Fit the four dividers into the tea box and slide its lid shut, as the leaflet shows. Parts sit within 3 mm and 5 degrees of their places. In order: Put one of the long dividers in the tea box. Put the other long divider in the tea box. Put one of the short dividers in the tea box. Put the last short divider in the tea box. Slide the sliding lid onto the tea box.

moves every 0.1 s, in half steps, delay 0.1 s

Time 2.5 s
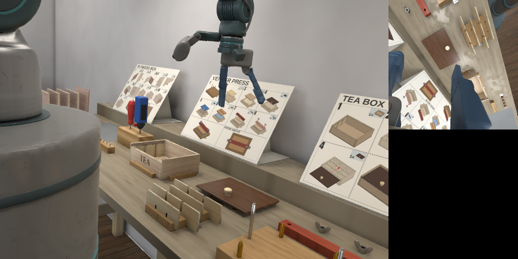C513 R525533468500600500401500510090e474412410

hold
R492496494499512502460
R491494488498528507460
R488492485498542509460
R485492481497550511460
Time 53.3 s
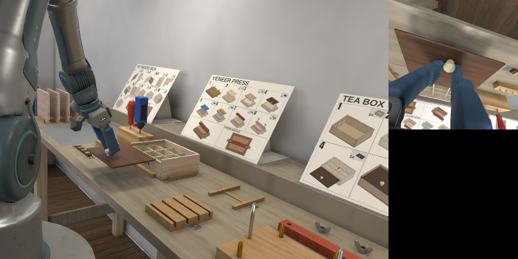C513 R441582496534590527438500579022e423457411

hold
hold
R503496497
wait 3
R504500501499500502500
R510502506499498502500
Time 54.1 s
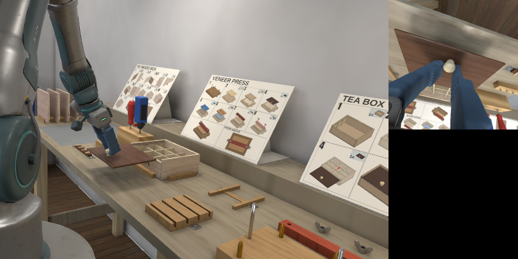C513 R442582496534590526438500579022e424457411

R512504507499498504500
R512502507
R512500507
R515500508500500500500
R518500512
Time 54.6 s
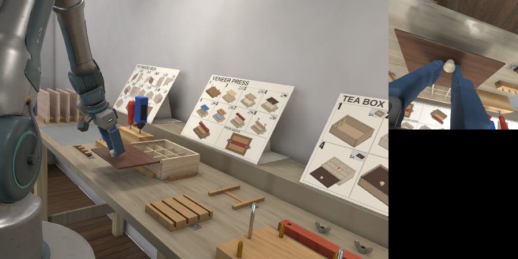C513 R445583499532591526437499578022e425458413

R521498515
R531496523
R541498528
R547498535
R550496538
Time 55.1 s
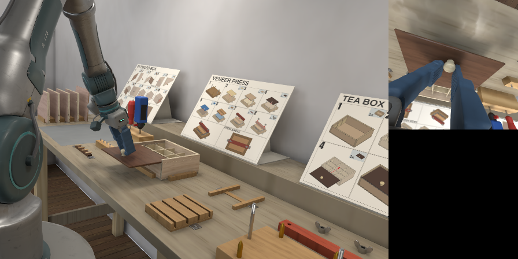C513 R453584505532591526437500578022e429461417

R552496540
R552496540
R552496540
R550496538
R544498534
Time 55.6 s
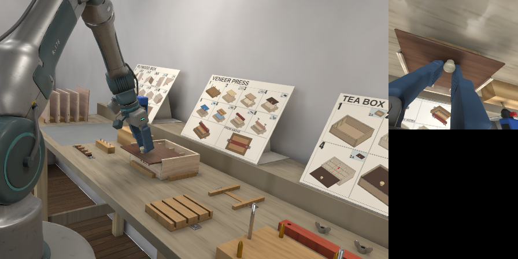C513 R469584518531591526437499578022e437468425

R536498527500500500500
R526498518
R515498510
R505498505
R502498501
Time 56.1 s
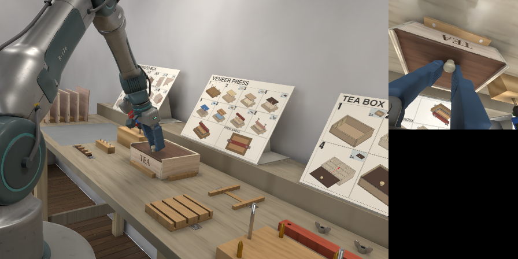C513 R475584522531592525437500578022e440472428

hold
hold
R502498501502500499523
hold
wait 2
R496498499
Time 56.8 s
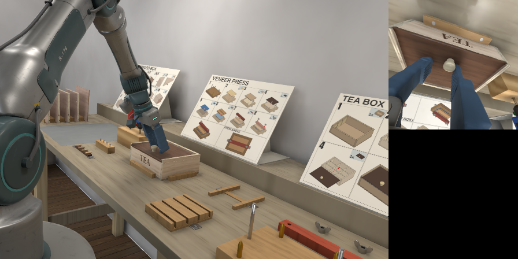C513 R475584523531591526437499578045e440472428

R492496502
R490486501
R491468496
R489446491
R484428486
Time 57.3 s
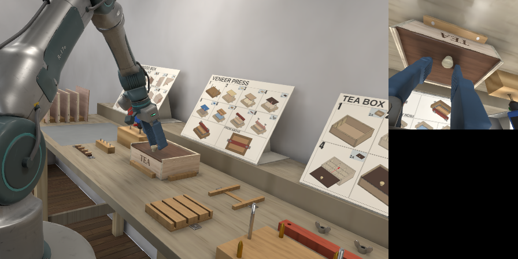C513 R473578523531591526437499578045e439469425

R476422480500500500525
R468424473
R468436473
R475452478
R486470487
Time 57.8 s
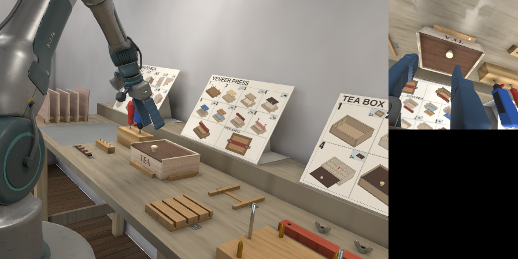C513 R466560517531591526437499578070e434460415

R494486493
hold
hold
hold
hold
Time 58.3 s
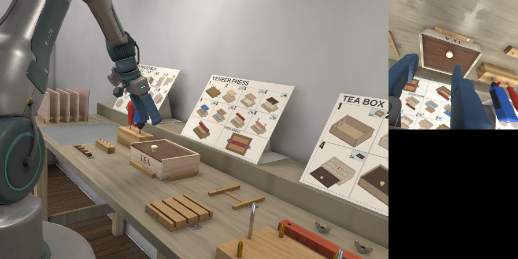C513 R465559516531591526437499578070e434459414

hold
hold
hold
hold
hold
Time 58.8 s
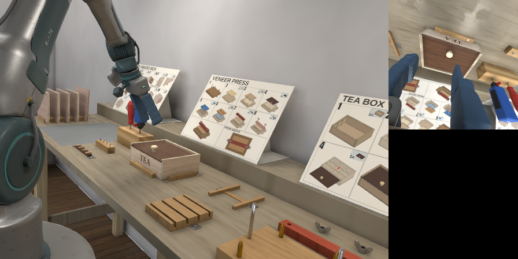C513 R465559516531591526437499578070e434459414

done
